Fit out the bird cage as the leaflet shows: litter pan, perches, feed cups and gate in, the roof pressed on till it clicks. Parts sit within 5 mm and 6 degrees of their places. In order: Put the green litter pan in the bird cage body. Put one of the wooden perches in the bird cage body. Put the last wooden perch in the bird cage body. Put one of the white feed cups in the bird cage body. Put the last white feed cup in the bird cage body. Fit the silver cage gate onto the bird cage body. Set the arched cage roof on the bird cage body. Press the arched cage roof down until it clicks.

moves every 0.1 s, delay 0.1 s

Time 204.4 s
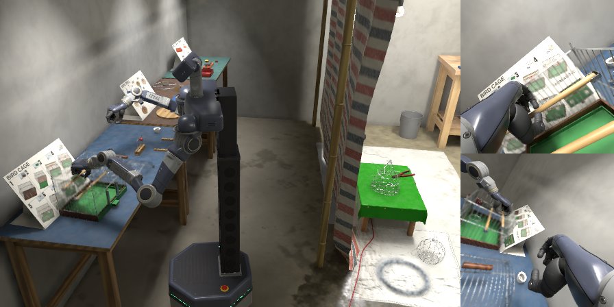C527 R329729788472591469439458433014t517527607i518567608m506544574r490540566l478539560e426726838 L309755688460590515587543475001t517466607i518444609m506456565r490458558l479459553e409746626

hold
L500501499
hold
hold
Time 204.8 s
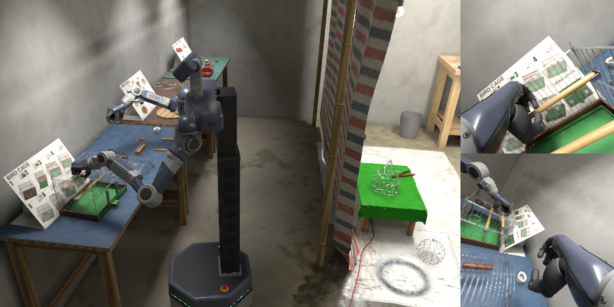C527 R329729788472591469439458433014t517527607i518567608m506544574r490540566l478539560e426726838 L308756688460590515587543475001t517466607i518444609m506456565r490458558l479459553e409746627

Lt501497498i501503498
Lt500499499i500501499
Lt500501500i500499500
Lt500503500i500498500
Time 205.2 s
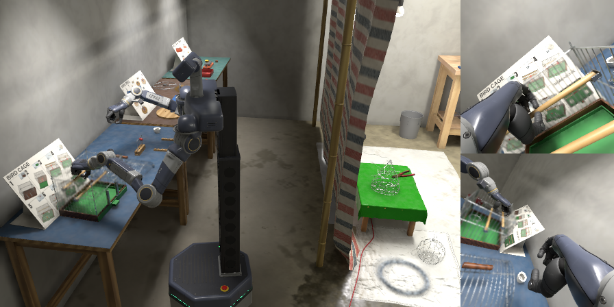C527 R329729788472591469439458433014t517527607i518567608m506544574r490540566l478539560e426726838 L308756688460590515587543475001t518466606i519444608m506456565r490458558l479459553e409746627

Lt500504501i500496500
L501500499t500505501i499496500
Lt500503500i499493500m500501504r500500502l500502502
Lt500500499m500500506l500501504
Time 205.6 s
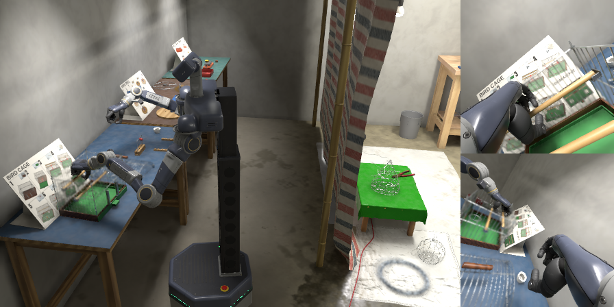C527 R329729788472591469439458433014t517527607i518567608m506544574r490540566l478539560e426726838 L308756688460590515587542475009t518471607i518438608m506456566r490458558l478459553e410746627

Li500497499m500500506r500501506
Lm500500505l500500502
L502498499r500501504l500500502
L504493498m500500502
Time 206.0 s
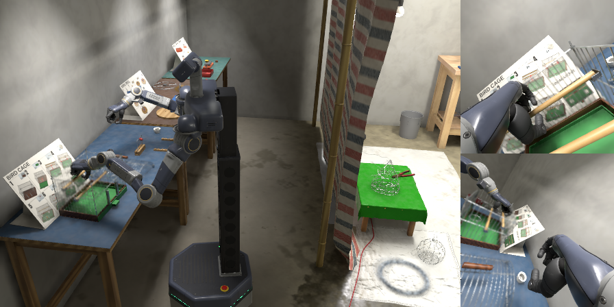C527 R329729788472591469439458433014t517527607i518567608m506544574r490540566l478539560e426726838 L308756688460590515587542475009t518470606i518435607m506457572r490459564l478460556e410746627

L506486497r500500502l501500502
L507482497m500500501
L506479498
L503470499l500501501e488483494
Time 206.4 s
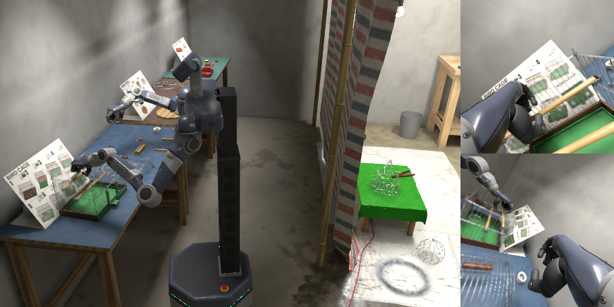C527 R329729788472591469439458433014t517527607i518567608m506544574r490540566l478539560e426726838 L310750687460590515587543475009t518470606i518435607m506457574r490459566l479460559e409745625

L502462500e483476493
L501458499
L501460499
L501469499
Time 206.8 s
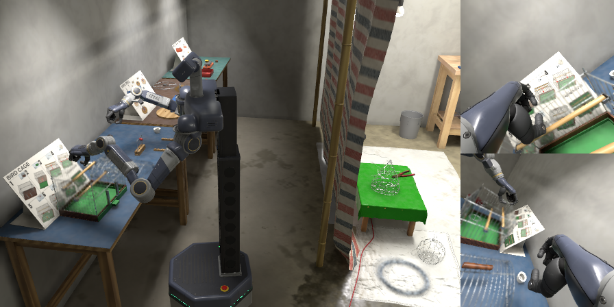C527 R329729788472591469439458433014t517527607i518567608m506544574r490540566l478539560e426726838 L311734687460590515587543475009t518470606i518435607m506457574r490459566l478461559e403737623

L502480500
L501490499
L501496499
L501499499
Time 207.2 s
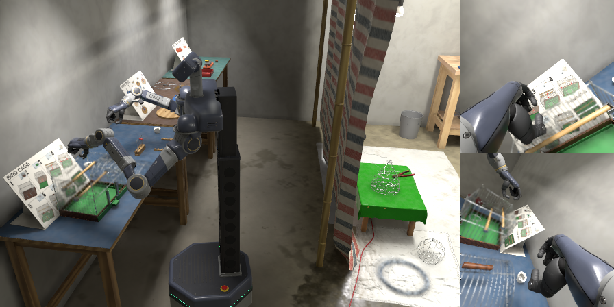C527 R329729788472591469439458433014t517527607i518567608m506544574r490540566l478539560e426726838 L311726687460590515587542475009t518470606i518435607m506457574r490459566l478461559e400731622

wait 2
Rt500499501i499501502m500500501
Rt501493509i499509511m499501512
Rt502480517i501523517m499509532
Rt501469515i505532513m499537546
Rt498470507i504525505m501559537
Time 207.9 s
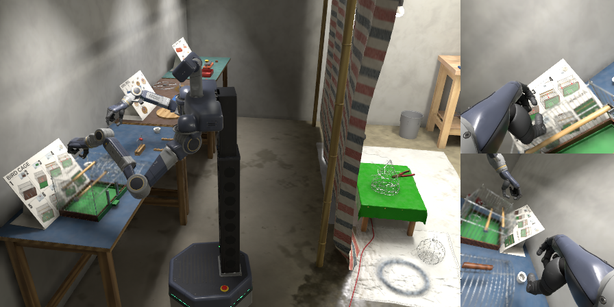C527 R329729788472591469439458433038t518514620i517585623m505547598r490540566l478539560e426726838 L311726687460590515587543475009t518470606i518435607m506457574r490459566l478461559e400731622

Ri503511500m501545519
Rt497491498i503505499m501528502
Rm500511499
Rm500507499
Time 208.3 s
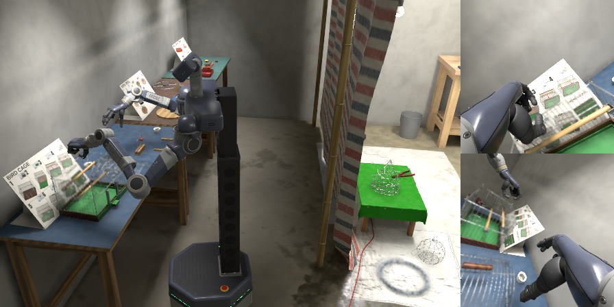C527 R329729788472591469439458433096t516489623i522605625m506602626r490540566l478539560e426726838 L311726687460590515587543475009t518470606i518435607m506457574r490459566l478461559e400731622

hold
R497503498501501499500t500511502i500492501m500491500 L504498494
R490509495502503497500i500488501m500488500 L509497485500502500500
R482516492504506495500t500509501i500488500m500489499 L514496474499504500500e517501482
